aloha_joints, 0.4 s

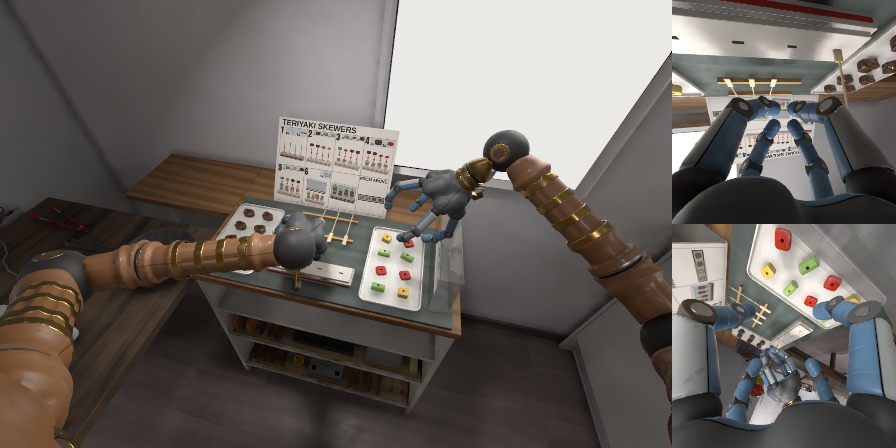R joints 47 62 -71 101 83 -85 -115, 719 -110 191, 9 54 -84, -95 29 9, 112, tips 0 -66 179, 66 0 179, 0 66 178, -66 0 178. L joints 51 67 -104 128 15 -91 34, 696 170 126, 74 12 -66, -53 71 -46, 22, tips 0 20 179, 21 0 179, 0 -21 179, -21 0 179. Torso joints 352. Base. Head 7 45. Camera 118 10 759, 70 9 -71, 12 -99 0
[0.894, 1.169, -1.813, 2.237, 0.258, -1.594, 0.593, 0.11, 0.000, 0.020, 0.179, 0.021, 0.000, 0.179, 0.000, -0.021, 0.179, -0.021, 0.000, 0.179, 0.817, 1.089, -1.238, 1.763, 1.451, -1.475, -1.999, 0.57, 0.000, -0.066, 0.179, 0.066, 0.000, 0.179, 0.000, 0.066, 0.178, -0.066, 0.000, 0.178, 0.352, 0.000, 0.000, 0.000, 0.121, 0.779]

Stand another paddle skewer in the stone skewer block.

[0.749, 1.236, -1.610, 1.961, 0.687, -1.581, 0.367, 0.11, 0.000, 0.021, 0.179, 0.021, 0.000, 0.179, 0.000, -0.021, 0.179, -0.020, 0.000, 0.179, 0.818, 1.089, -1.237, 1.764, 1.452, -1.476, -1.999, 0.57, 0.000, -0.065, 0.179, 0.066, 0.000, 0.178, 0.000, 0.066, 0.178, -0.066, 0.000, 0.178, 0.351, 0.000, 0.000, 0.000, 0.122, 0.779]
